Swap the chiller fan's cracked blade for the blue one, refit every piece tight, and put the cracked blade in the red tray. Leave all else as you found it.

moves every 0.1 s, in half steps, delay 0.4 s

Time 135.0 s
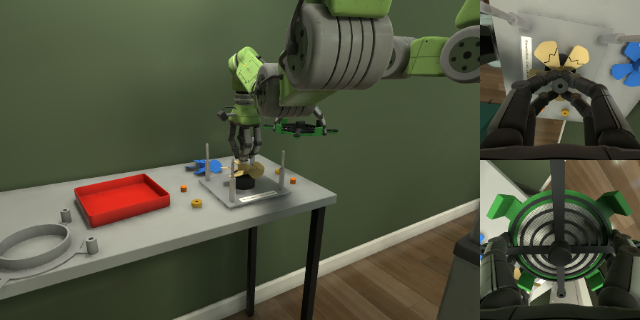C520 R554559505500600500597500474126t518419642i518581642m482582642r482419641e594499439 L506569466500600500428500569000t519506646i518493645m482493646r482507646e523513391

Ri501474508m501475508r501522507 L499496497500390500500
Ri501474508m501475508r501522507 L499496497500388500500
Ri501474508m501475508r501522507 L500496496500388500500
Ri501474508m501475508r501522507 L500496496500390500500
Ri501474508m501475508r501522507 L502496496500390500500
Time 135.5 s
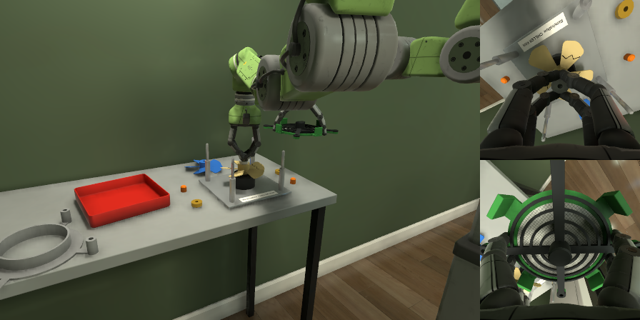C520 R554559505500600500597500474126t518419642i518581642m482582642r482419641e594499439 L506569466500600500402500480000t519504645i518494645m482494646r482506646e524509390

Ri501474508m501475508r501522507 L501496498500390500500e498488504
Ri501474508m501475508r501522507 L500496496500390500500
Ri501474508m501475508r501522507 L500496496500390500500
Ri501474508m501475508r501522507 L499498497502388501500
Ri501474508m501475508r501522507 L501496498502390501500
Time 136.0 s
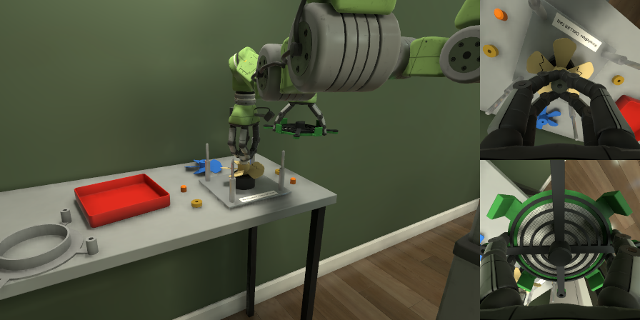C520 R554559505500600500597500474126t518419642i518581642m482582642r482419641e594499439 L506569466500600500463500407000t519504645i518494645m482494646r482505646e524506390

Ri501474508m501475508r501522507 L502496496500390500500
Ri501474508m501475508r501522507 L500498496500388500500
Ri501474508m501475508r501522507 L499498497500388500500e498488504
Ri501474508m501475508r501522507 L502496496500390500500
Ri501474508m501475508r501522507 L502496496502390501500e499496502
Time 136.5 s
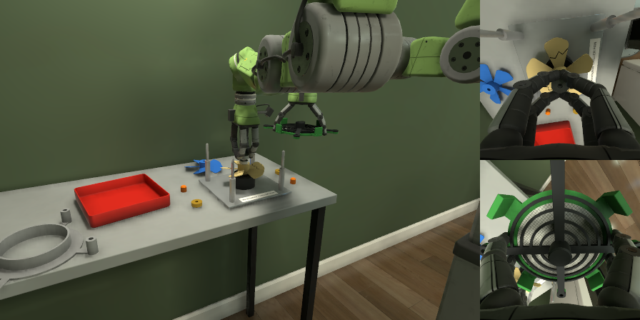C520 R554559505500600500597500474126t518419642i518581642m482582642r482419641e594499439 L506569466500600500556500417000t520504645i518494645m482494646r482505646e524501390

Ri501474508m501475508r501522507 L499498497502388501500e499500502
Ri501474508m501475508r501522507 L499498497500390500500
Ri501474508m501475508r501522507 L501498498500396500500e498494504
Ri501474508m501475508r501522507 L501496498500432500500
Ri501474508m501475508r501522507 L502496496
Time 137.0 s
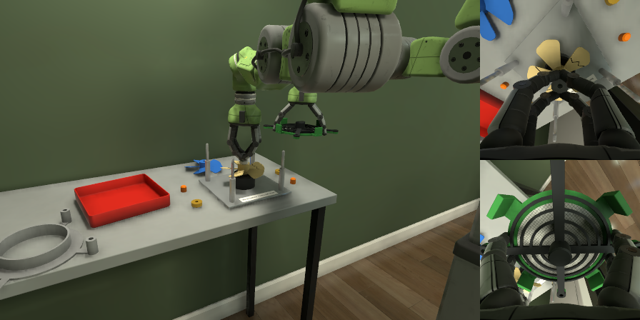C520 R554559505500600500597500474126t518419642i518581642m482582642r482419641e594500439 L506568466500600500600500500000t520504645i518494645m482494646r482505646e524499390

Ri501474508m501475508r501522507 L501492498t499495498i500508497m500510496r500490496
Ri501474508m501475508r501522507 L502494496500500500500t499496499i500506498m500508497r500492497
Ri501474508m501475508r501522507 Li500506497
Ri501474508m501475508r501522507
Ri501474508m501475508r501522507 Lt499495498i500507497m500509496r500491496
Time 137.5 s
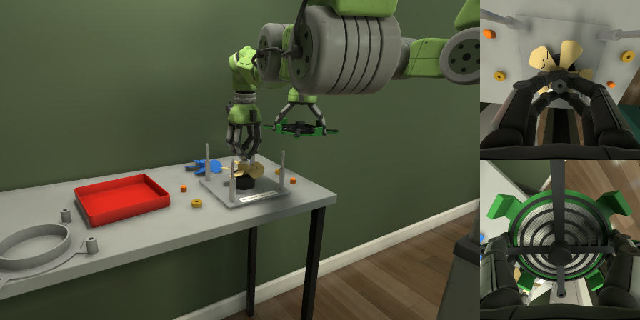C520 R554559505500600500597500474126t518419642i518581642m482582642r482419641e594500439 L506568466500600500583500556000t520504645i518494645m482494646r482506646e523498390

Ri501474508m501475508r501522507
Ri501474508m501475508r501522507 L499496497
Ri501474508m501475508r501522507 L499482497
Ri501474508m501475508r501522507 L497468497
Ri501474508m501475508r501522507 L481464488500504500500
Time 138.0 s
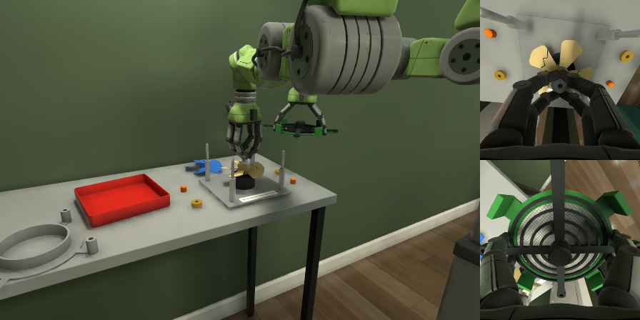C520 R554559505500600500597500474126t518419642i518581642m482582642r482419641e594500439 L506567466500600500583500556000t519504646i518494645m482494646r482506646e523498390

Ri502474508m501475508r501522507 L460470475500512500500
Ri502474508m501475508r501522507 L432480461500532500500
Ri502474508m501475508r501522507 L408492450500550500500
Ri502474508m502475508r501522507 L399506446500564500500
Ri502474508m502475508r501522507 L398518448500570500500t499494497i500509496m500511495r500489495
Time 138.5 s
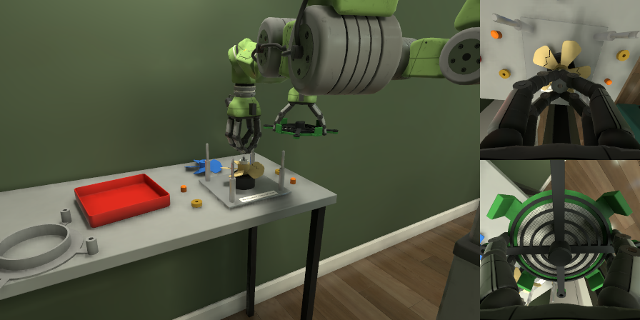C520 R554559505500600500597500474126t518419642i518581642m482582642r482419641e594500439 L504562464500600500584500555000t519504646i518494646m482494646r482506646e522496389

Ri502474508m502475508r501522507 L404536450500574500500t499493497i500511495m500512494r500487494
Ri502474508m502475508r501522507 L413552454499574502500m500513494
Ri502474508m502475508r502522507 L430574461499572502500i500511495
Ri502474508m502475508r502522507 L447588470501568503500t499493497r500487494
Ri502474508m502475508r502522507 L467596480502556501500
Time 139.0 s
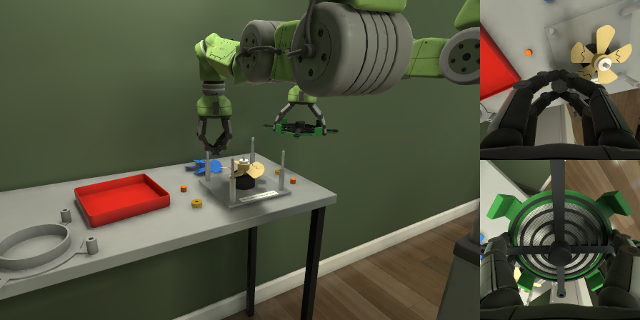C520 R554559505500600500597500474126t518419642i518581642m482582642r482419641e594500439 L480563453501600500600499508000t519504646i518494646m482494646r482506646e514500383

Ri502474508m502475508r502522507 L483594489502538501500
Ri502474508m502475508r502522507 L495570496501520503500
Ri502474508m502475508r502522507 L501544498
Ri502474508m502475508r502522507 L502518501t499498498i500506497m500506496r500493496
Ri502474508m502475508r502522507 L503508499t499508500i500495500m500495500r500504499
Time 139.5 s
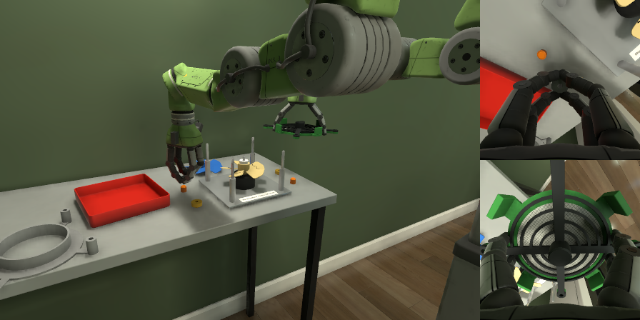C520 R554559505500600500597500474126t518419642i518581642m482582642r482419641e594500439 L465584445501600500588499453000t520504646i518494646m482495646r482506646e508510383

Ri502474508m502475508r502522507 Lt499514501i500488501m500487501r500512500
Ri502474508m502475508r502522507 Lt499515501i500487501m500486501r500513501
Ri502474508m502475508r502522507 Lt499512501i500487502m500486501r500514501
Ri502474508m502475508r502522507 Lr500506501
Ri502474508m502475508r502522507 L503496499i500498500m500494500
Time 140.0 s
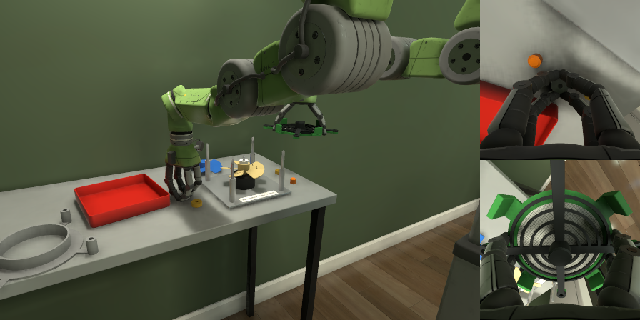C520 R554559505500600500597500474126t518419642i518581642m482582642r482419641e594500439 L464592445500600500586500449000t519507645i518493645m482493645r482507646e508513383

Ri502474508m502475508r502522507 L503480499i500499500m500500501
Ri502474508m502475508r502522507 L503458499i500501500m500501500
Ri502474508m502475508r502522507 L506430500t500501500i500499500m500501500r500501500
Ri502474508m502475508r502522507 L516414504t500502500i500497500m500498500r500503500
Ri502474508m502475508r502522507 L534408516t500503500i500495500m500496500r500505500
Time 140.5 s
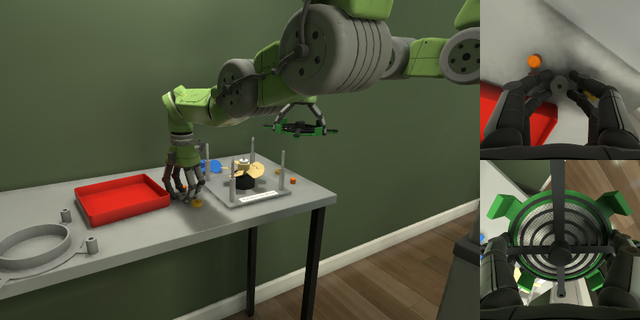C520 R554559505500600500597500474126t518419642i518581642m482582642r482419641e594500439 L465592445500600500586500449026t518521647i518480647m482478646r482520647e508512383

Ri502474508m502475508r502522507 L555416524
Ri502474508m502475508r502522507 L574432535
Ri502474508m502475508r502522507 L587450542
Ri502474508m502475508r502522507 L592470544
Ri502474508m502475508r502522507 L595480547
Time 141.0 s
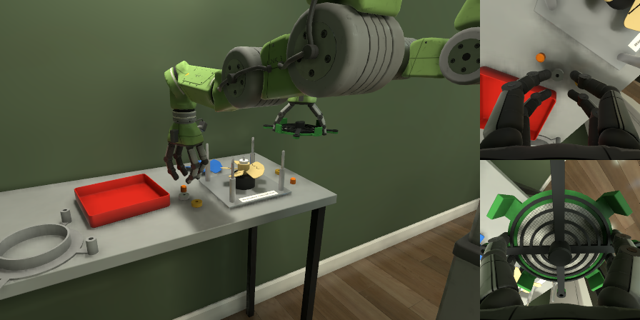C520 R554559505500600500597500474126t518419642i518581642m482582642r482419641e594500439 L469573447499600501586501449031t518524647i518477647m482477647r482523647e512506382

Ri502474508m502475508r502522507 L598490546
Ri502474508m502475508r502522507 L592498544
Ri502474508m502475508r502522507 L574504535
Ri502474508m502475508r502522507 L553506524
Ri502474508m502475508r502522507 L528504511
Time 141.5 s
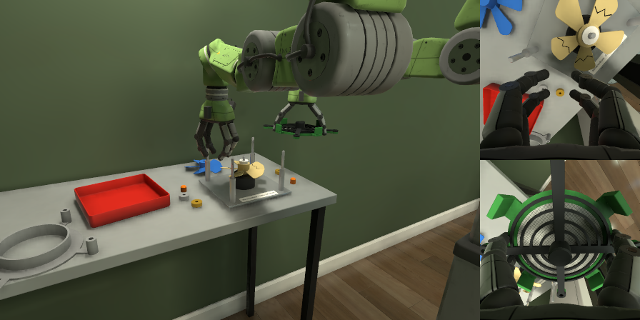C520 R554559505500600500597500474126t518419642i518581642m482582642r482419641e593500439 L492564459499600500586501449033t518525647i518475647m482475647r482525647e520501386

Ri502474508m502475508r502522507
Ri502474508m502475508r502522507
Ri502474508m502475508r502522507
Ri502474508m502476508r502522507
Ri502474508m502476508r502522507
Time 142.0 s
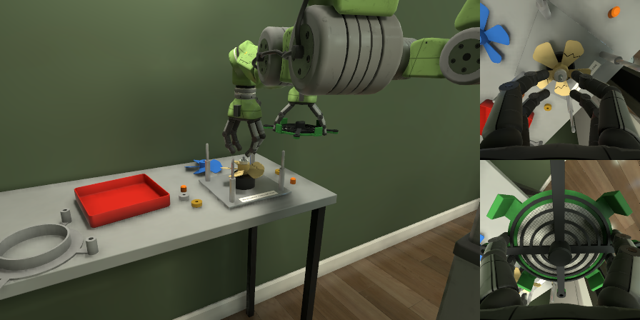C520 R554559505500600500597500474126t518419642i518581642m482582642r482419641e594500439 L506565466499600500586500449033t518525647i518475647m482475647r482525647e524500390

Ri502474508m502475508r502522507 L501506498
Ri502474508m502475508r502522507 L501522498
Ri502474508m502475508r502522507 L502534496
Ri502474508m502475508r502522507 L502538496
Ri502474508m502475508r502522507 L501534498
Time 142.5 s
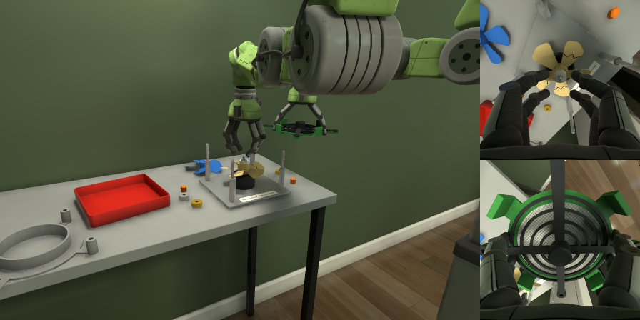C520 R554559505500600500597500474126t518419642i518581642m482582642r482419641e594500439 L506565466500600500586500449033t518525647i518475647m482475647r482525647e524500390

Ri502474508m502476508r502522507 L499524497
Ri502474508m502476508r502522507 L499514497t500494500i500506500m500506500r500493500
Ri502474508m502475508r502522507 L502508496t500489500i500511500m500512500r500488500
Ri502474508m502475508r502522507 Lt500488500i500512500m500512500r500488500
Rt498519506i502474508m502475508r502522507 Lt500496499i500505498m500506498r500494498
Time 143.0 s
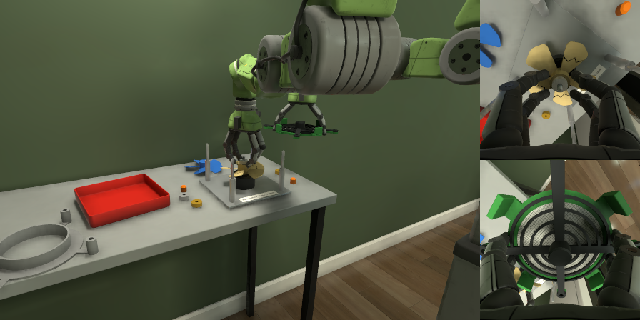C520 R554559505500600500597500474126t518419642i518581642m482582642r482419641e594500439 L506574466500600500586500449033t518525647i518475647m482475647r482525647e523503390

Ri502474508m502476508r502522507 Lt500493497i500510496m500510496r500489496
Ri502474508m502475508r502522507 Lt500490496i500514494m500514494r500486494
Rt499519506i502474508m502475508r502522507 Lt500493497i500509497m500509497r500491497
Ri502474508m502475508r502522507 Lt500494498
Ri502474508m502475508r502522507
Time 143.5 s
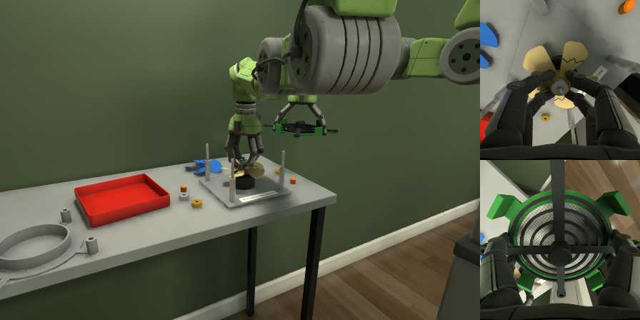C520 R554559505500600500597500474126t518419642i518581642m482582642r482419641e594500439 L506575466500600500586500449014t518515646i518485646m482485646r482514646e524504390

Ri502474508m502475508r502522507
Ri502474508m502475508r502522507
Ri502474508m502475508r502522507 L499488497
Ri502474508m501476508r501522507 L499468497
Ri501474508m501476508r501522507 L501450498
Ri501474508m501475508r501522507 L501440498
Ri501474508m501475508r501522507 L501438498
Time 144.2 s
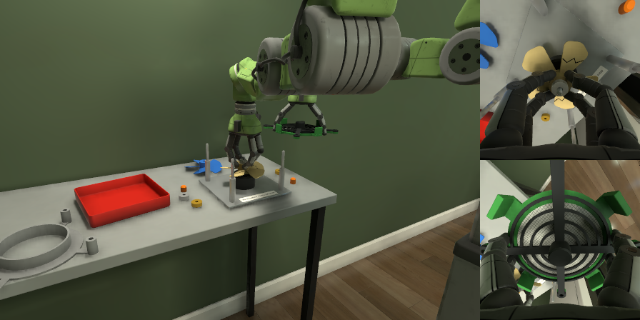C520 R554559505500600500597500474126t517419642i518581642m482582642r482419641e594500439 L506575465500600500586500449011t518514646i518486645m482486646r482513646e524504390

Ri501474508m501475508r501522507 L499436497t500492497i500510497m500510496r500490496
Ri501474508m501476508r501522507 L494438489i500512496m500512496r500489496
Ri501474508m501476508r501522507 L483438474t500491496m500513495r500488495
Rt500519506i501474508m501475508r501522507 L466448452
Ri501474508m501475508r501522507 L447462429i500512495m500512495
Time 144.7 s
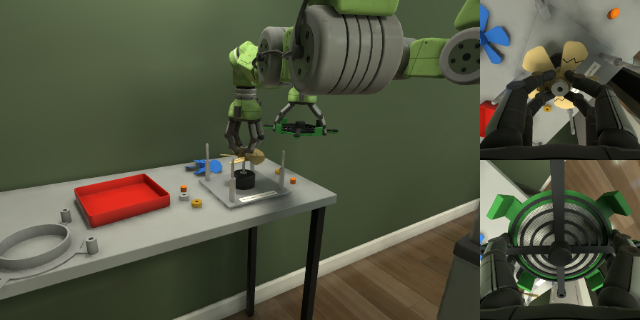C520 R554559505500600500597500474126t517419642i518581642m482582642r482419641e594500439 L506562466500600500586501449011t518514646i518486645m482486646r482513646e524498390

Ri501474508m501475508r501522507 L436478413
Ri501474508m501476508r501522507 L429490409
L429500409
L429506409
Ri501474508m501475508r501522507 L431514409
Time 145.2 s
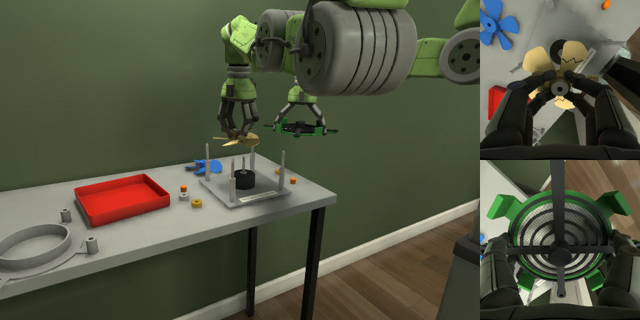C520 R554559505500600500597500474126t518419642i518581642m482582642r482419641e594500439 L498549455500600501586501449011t519513646i518487646m482487646r482512646e522494379

Ri501474508m501475508r501522507 L432520412
Ri501474508m501476508r501522507 L434528413
Ri501474508m501476508r501522507 L436536413
Ri501474508m501476508r501522507 L440550419
Ri501474508m501476508r501522507 L445564428
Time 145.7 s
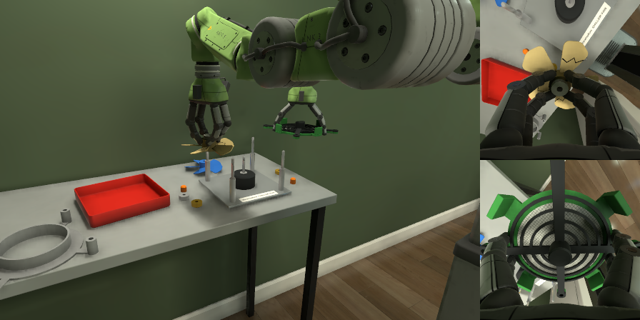C520 R554559505500600500597500474126t518419642i518581642m482582642r482419641e593500439 L480551432500600501586500449011t519513646i518487646m482487646r482512646e521500366

Ri501474508m501476508r501522507 L454580438
Rt499519506i501474508m501476508r501522507 L464592451
Ri501474508m501476508r501522507 L475596466
Ri501474508m501476508r501522507 L487594480
Ri501474508m501476508r501522507 L496580490
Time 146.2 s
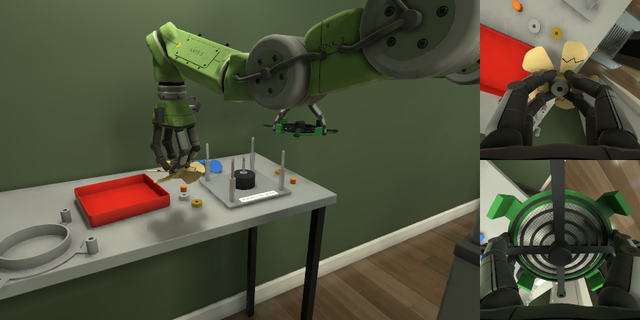C520 R554559505500600500597500474126t518419642i518581642m482582642r482419641e593500439 L464563412500600500586500449011t519513646i518487646m482487646r482512646e520508359

Ri501474508m501476508r501522507 L499554497
Ri501474508m501476508r501522507 L500530500t500496498i500506498m500506498r500494498
Ri501474508m501476508r501522507 Lt500499500i500501500m500501500r500499500
Ri501474508m501476508r501522507 L503502499t500501500i500499500m500499500r500501500
Ri501474508m501476508r501522507 Lt500501500i500498500m500498500r500501500
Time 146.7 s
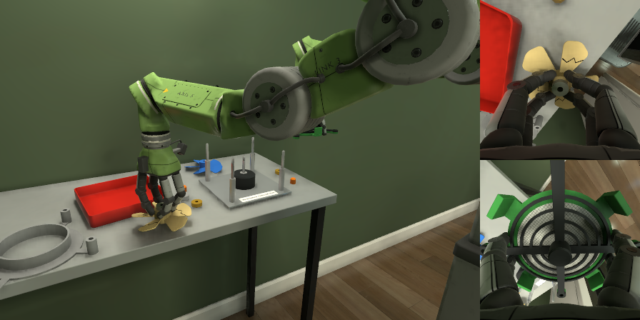C520 R553559505500600500597500474126t518419642i518581642m482582642r482419641e593500439 L459586406500600500586499449011t519513646i518487646m482487646r482512646e519516358

Ri501474508m501476508r501522507 Lt500502500i500498500m500498500r500502500
Ri501474508m501476508r501522507 Lt500503500i500497500m500497500r500503500
Ri501474508m501476508r501522507 Lt500508500i500493500m500493500r500509500e497546501
Ri501474508m501476508r501522507 Li500492500m500493500r500509500e497546501
Ri501474508m501476508r501522507 Li500495500r500507500e497546501
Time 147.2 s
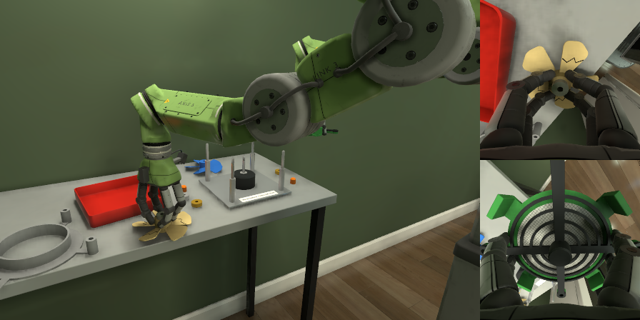C520 R554559505500600500597500474126t518419642i518581642m482582642r482419641e593500439 L459589406500600500586500449016t519515646i518484646m482484646r482515646e519517358

Ri501474508m501476508r501522507 L503500499
Ri501474508m501476508r501522507 Lr500500501e499548502
Ri501474508m501476508r501522507
Ri501474508m501476508r501522507 Lr500499500e497546501
Ri501474508m501476508r501522507 Le497546501
Ri501474508m501476508r501522507
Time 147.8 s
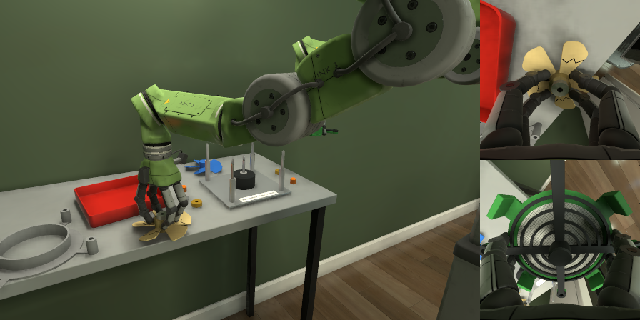C520 R554559505500600500597500474126t518419642i518581642m482582642r482419641e593500439 L459589406500600500586500449030t519523646i518477646m482477646r482523647e519517358

Ri501474508m501476508r501522507
Ri501474508m501476508r501522507 L501494498
Ri501474508m501476508r501522507 L501468498
Ri501474508m501476508r501522507 L503440499
Ri501474508m501476508r501522507 L502418501
Ri501474508m501476508r501522507 L501410498
Ri501474508m501476508r501522507 L501402498e493470506
Ri501474508m501476508r501522507 L501404498e491480507
Ri501474508m501476508r501522507 L500420500e488488508
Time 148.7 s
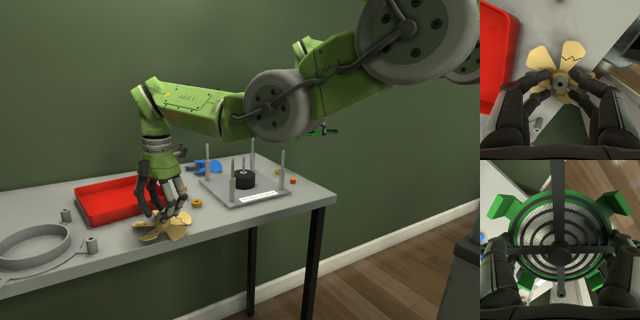C520 R553559505500600500597500474126t518419642i518581642m482582642r482419641e593500439 L459581406500600500586500449030t519523646i518477646m482477646r482522646e520513358

Ri501474508m501476508r501522507 L500442500e488492508
Ri501474508m501476508r501522507 L501470498e491494507
Ri501474508m501476508r501522507 L501488498e494496504
Ri501474508m501476508r501522507 Le497498503
Ri501474508m501476508r501522507
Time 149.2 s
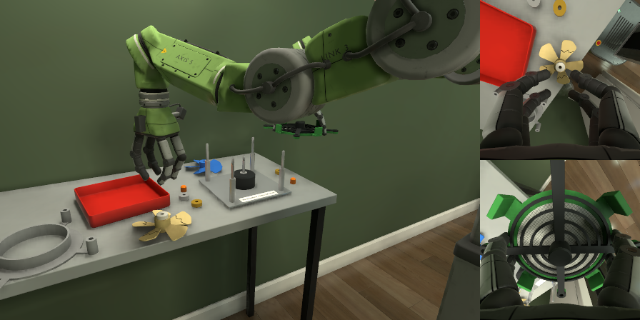C520 R554559505500600500597500474126t518419642i518581642m482582642r482419641e593500439 L459559406499600500586501449030t519523646i518477646m482477646r482522646e519509359

Ri501474508m501476508r501522507 B500500499
Ri501474508m501476508r501522507 B501501492
Ri501474508m501476508r501522507 B503502477
Ri501474508m501476508r501522507 B505503460
Ri501474508m501476508r501522507 B508504446
Ri501474508m501476508r501522507 B509504436
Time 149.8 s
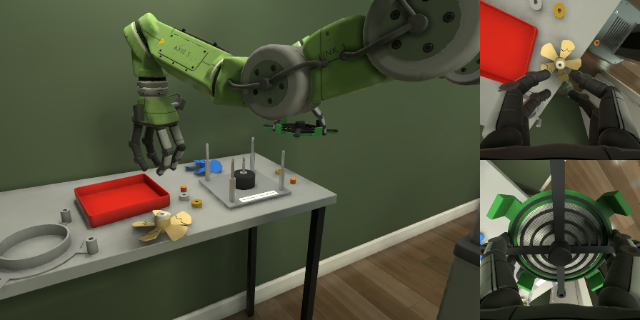C520 R554559505500600500596500474126t518419642i518581642m482582642r482419641e594500439 L459556406500600500586500449030t519523646i518477646m482477646r482522646e519508359

Ri501474508m501476508r501522507 B510505429
Ri501474508m501476508r501522507 B510505426
Ri501474508m501476508r501522507 B510505428
Ri501474508m501476508r501522507 B509504434
Ri501474508m501476508r501522507 B507504445
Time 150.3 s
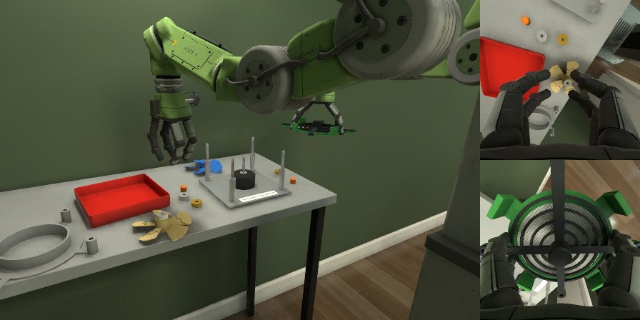C520 R576559510500600500591500458126t518419642i518581642m482582642r482419641e605500438 L466557429500600500576500435030t519523646i518477646m482477646r482522646e516508375

Ri501474508m501476508r501522507 B505503459
Ri501474508m501476508r501522507 B503502476
Ri501474508m501476508r501522507
Ri501474508m501476508r501522507
Ri501474508m501476508r501522507
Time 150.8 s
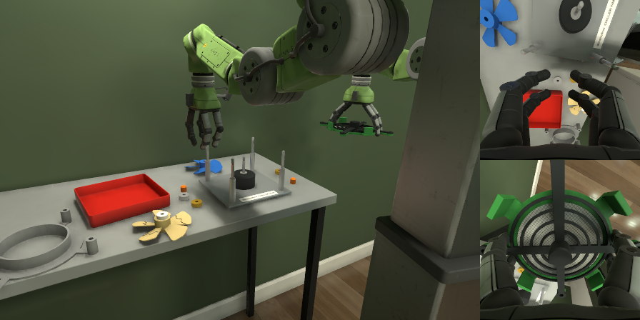C520 R607559511500600500578500438126t518419642i518581642m482582642r482419641e618500434 L481556458500600500559500419030t519523646i518477646m482477646r482522646e517508391

Ri501474508m501476508r501522507
Ri501474508m501476508r501522507
Ri501474508m501476508r501522507
Ri501474508m501476508r501522507
Ri501474508m501476508r501522507
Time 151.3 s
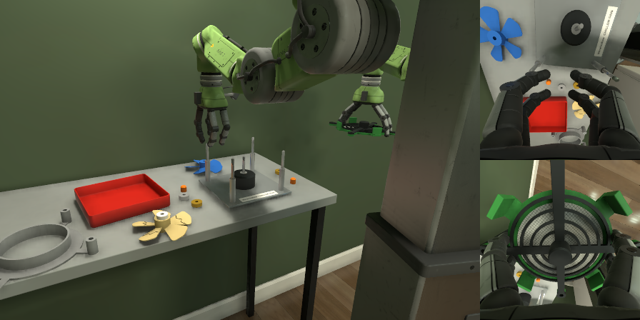C520 R610558511500600500577500436126t518419642i518581642m482582642r482419641e619500434 L483556460500600500556500417030t519523646i518477646m482477646r482522646e517508392

Ri501474508m501476508r501522507
Ri501474508m501476508r501522507
Ri501474508m501476508r501522507 L501498498t500502500i500498500m500498500r500503500
Ri501474508m501476508r501522507 L497496514
Ri501474508m501476508r501522507 L493492534r500502500
Ri501474508m501476508r501522507 L484492560
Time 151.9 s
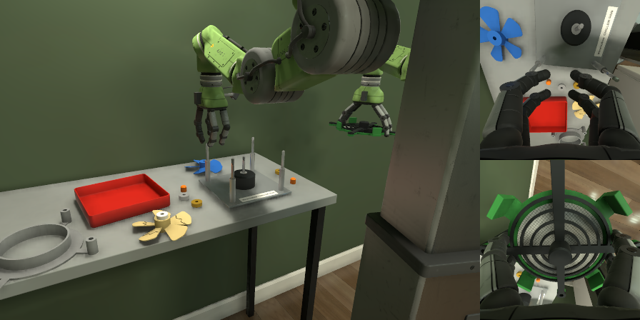C520 R610559511500600500577500436126t518419642i518581642m482582642r482419641e619500434 L483556460500600500556500417030t519523646i518477646m482477646r482522646e517508392

Ri501474508m501476508r501522507 L479494582
Ri501474508m501476508r501522507 L477500594
Ri501474508m501476508r501522507 L476506596
Ri501474508m501476508r501522507 L477516594
Ri501474508m501476508r501522507 L478526591
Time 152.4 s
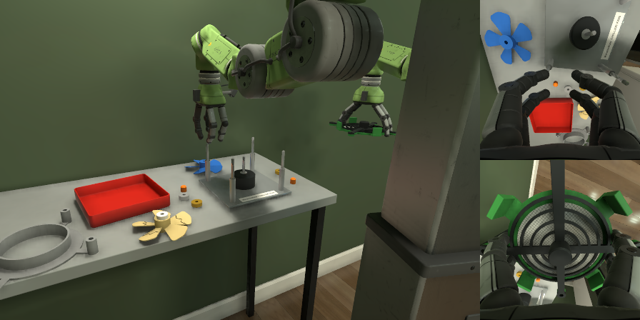C520 R610559511500600500577500436126t518419642i518581642m482582642r482419641e619500434 L479555474500600499557499418034t519525646i518475646m482475646r482525646e513506403

Ri501474508m501476508r501522507 L479542582
Ri501474508m501476508r501522507 L481558572
Ri501474508m501476508r501522507 L486574555
Ri501474508m501476508r501522507 L491584537
Ri501474508m501476508r501522507 L496576520
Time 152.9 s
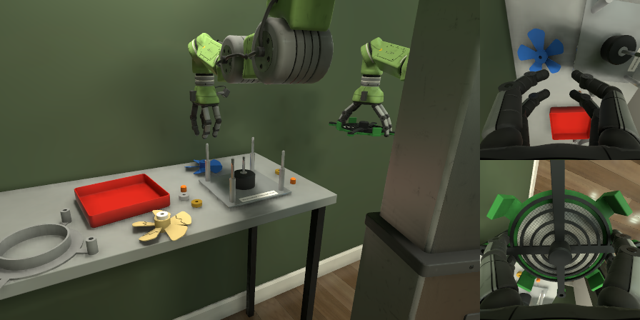C520 R610559511500600500577500436126t518419642i518581642m482582642r482419641e619500434 L474561496500600499557499418034t519525646i518475646m482475646r482525646e504501425

Ri501474508m501476508r501522507 L500558506
Ri501474508m501476508r501522507 L501532498
Ri501474508m501476508r501522507 L502512496
Ri501474508m501476508r501522507
Ri501474508m501476508r501522507
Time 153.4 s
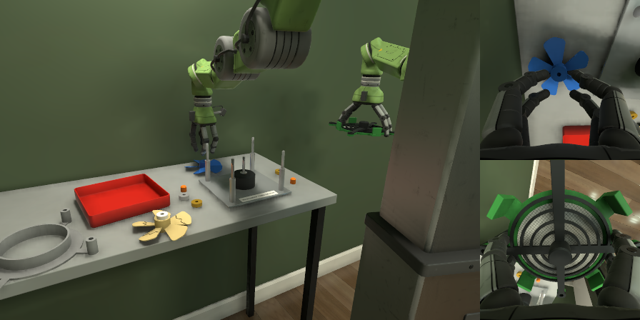C520 R610559511500600500577500436126t518419642i518581642m482582642r482419641e619500433 L472580505500600499556499417034t519525646i518475646m482475646r482525646e501502435

Ri501474508m501476508r501522507 L501500498
Ri501474508m501476508r501522507 L503512499
Ri501474508m501476508r501522507 L503526499
Ri501474508m501476508r501522507 L503530499
Ri501474508m501476508r501522507 L503524499i500501500m500501500r500499500
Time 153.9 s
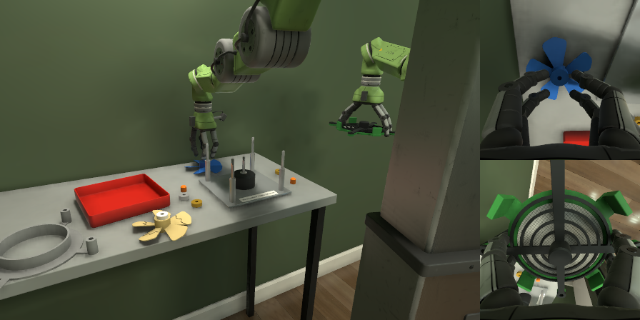C520 R610559511500600500577500436126t518419642i518581642m482582642r482419641e619500434 L472581505500600500556500417034t519525646i518475646m482475646r482525646e501503435

Ri501474508m501476508r501522507 L501514498t500494500i500506500m500506500r500493500
Ri501474508m501476508r501522507 L502506496t500489500i500511500m500511500r500488500
Ri501474508m501476508r501522507 Li500511500m500511500r500488500
Ri501474508m501476508r501522507 Lt499500500i500502499m500502499r500498499
Ri501474508m501476508r501522507 Lt499497499i500506498m500506498r500493498
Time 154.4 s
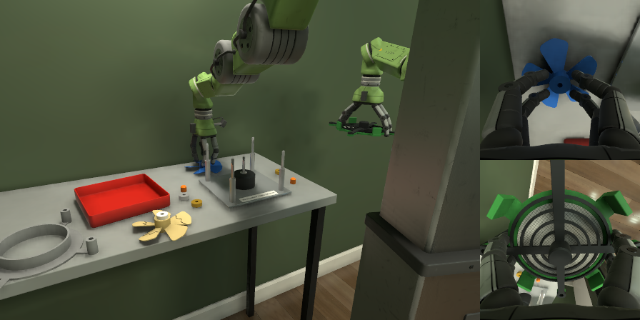C520 R610559511500600500577500436126t518419642i518581642m482582642r482419641e619500434 L472588506500600500556500417032t519524646i518476646m482476646r482524646e500503437

Ri501474508m501476508r501522507 L501498498t500494497i500511495m500511495r500489495
Ri501474508m501476508r501522507 Lt500491496i500514495m500513495r500486494
Ri501474508m501476508r501522507
Ri501474508m501476508r501522507 Lt500494498i500511496
Ri501474508m501476508r501522507 Lt500498500i500506498m500506498r500492497
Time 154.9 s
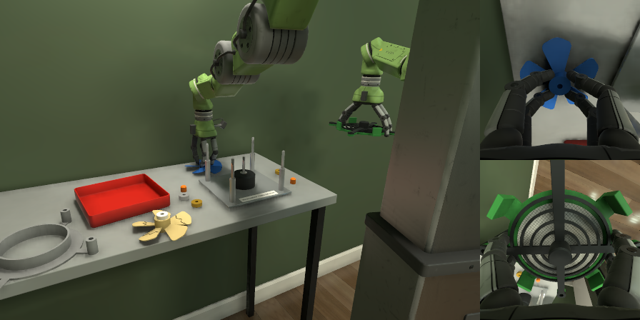C520 R610559511500600500577500436126t518419642i518581642m482582642r482419641e619500434 L472588506500600500556500417012t518514645i518486645m482487645r482514646e500503437

Ri501474508m501476508r501522507 Lr500493498
Ri501474508m501476508r501522507
Ri501474508m501476508r501522507 Lm500505498r500492497
Ri501474508m501476508r501522507 L503496497
Ri501474508m501476508r501522507
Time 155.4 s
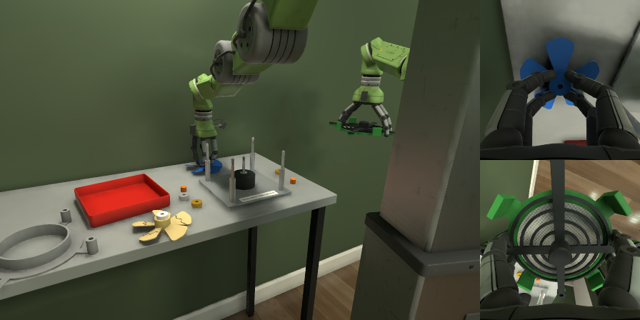C520 R610559511500600500577500436126t518419642i518581642m482582642r482419641e619500434 L472588506500600500556500417012t519514645i518486645m482487645r482514646e500503437

Ri501474508m501476508r501522507
Ri501474508m501476508r501522507
Ri501474508m501476508r501522507
Ri501474508m501476508r501522507 L502490496
Ri501474508m501476508r501522507 L502472496e502502496
Ri501474508m501476508r501522507 L502454496
Ri501474508m501476508r501522507 L502440496
Ri501474508m501476508r501522507 L502440496t500496498i500508497m500507498r500490496
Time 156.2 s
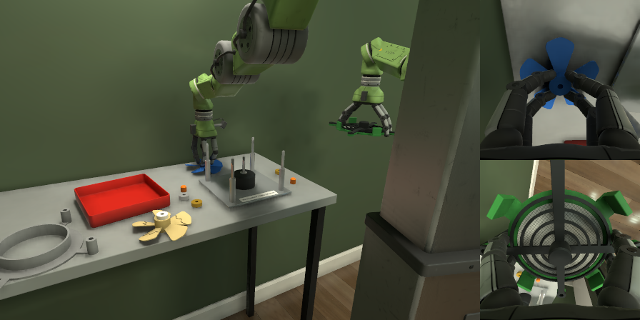C520 R610559511500600500577500436126t518419642i518581642m482582642r482419641e619500434 L472588506500600500556500417012t519514645i518486645m482487645r482514646e501503436

Ri501474508m501476508r501522507 L502452496t500495498i500509497m500508498r500489496
Ri501474508m501476508r501522507 L502468496t500494498i500511496m500510497r500487495
Ri501474508m501476508r501522507 L501484498
Ri501474508m501476508r501522507
Ri501475508m501476508r501522507
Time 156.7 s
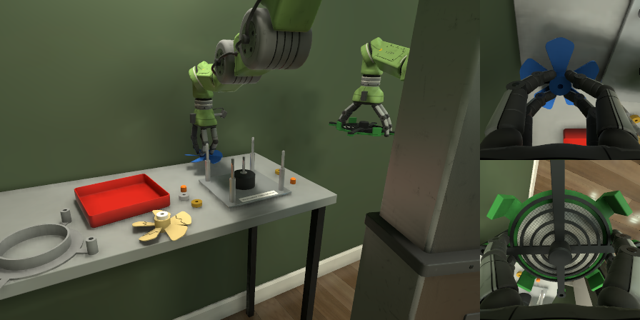C520 R610559511500600500577500436126t518419642i518581642m482582642r482419641e619500434 L472576505500600501556501417012t519514645i518486645m482487645r482514645e502502434

Ri501475508m501476508r501522507 Lt499495498i501511496m501509496r501488495
Ri501474508m501476508r501522507 Li501511496m501509496r501488495 B500500502
Ri501474508m501476508r501522507 Li501511496m501509496r501488495 B499499512
Ri501474508m501476508r501522507 Li501511496m501509496r501488495 B497497528
Ri501474508m501476508r501522507 Li501511496m501509496r501488495 B495496545
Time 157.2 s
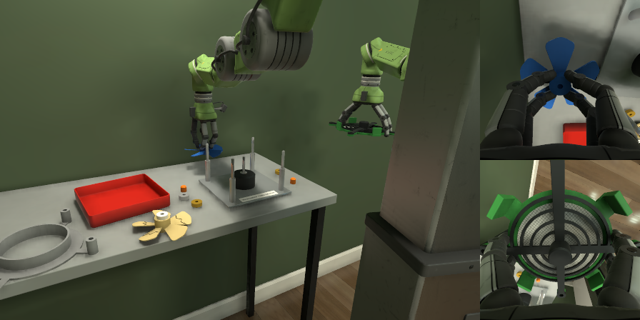C520 R610559511500600500577500436126t518419642i518581642m482582642r482419641e619500434 L472574506500600500556500417011t519513645i518487645m482488645r482514645e502501434

Ri501474508m501476508r501522507 L500496496501500498500i501511496m501509496r501488495 B493495557
Ri501475508m501476508r501522507 L500496494 B492494567
Ri501475508m501476508r501522507 B492493572
Ri501474508m501476508r501522507 B492493574
Ri501474508m501476508r501522507 B493493571
